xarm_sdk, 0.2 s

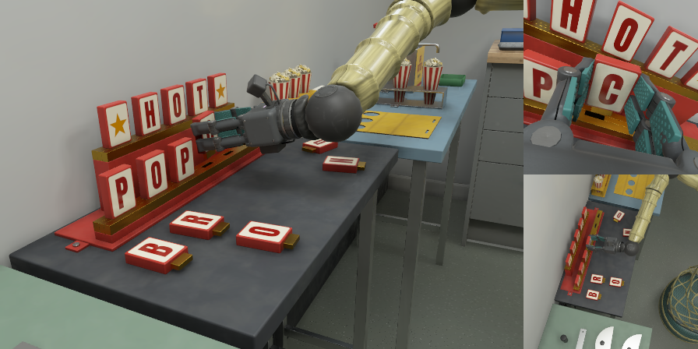R 827 207 101, 96 18 -22, 20 -97 9, 49. Camera 254 782 320, 59 -73 -35, -78 -62 -2
arm.set_servo_cartesian([826.7, 206.7, 100.8, 156.6, -76.2, 34.6])
arm.set_gripper_position(372)

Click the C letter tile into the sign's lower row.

arm.set_servo_cartesian([828.3, 207.1, 98.3, 178.8, -79.8, 12.2])
arm.set_gripper_position(297)
